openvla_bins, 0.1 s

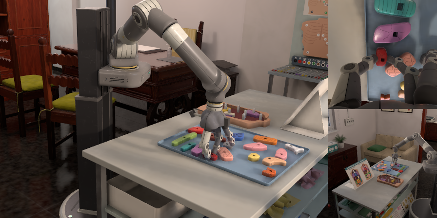R 182 166 1436, -3 95 31, 60 -23 77, 23, tips 0 -25 176, 30 118 162, 0 22 177, -30 118 163. Base. Camera 1450, 4 -95 -31

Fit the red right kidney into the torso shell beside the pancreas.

128 122 128 128 128 128 14 128 128 128 128 127 129 128 128 128 128 126 129 128 128 128
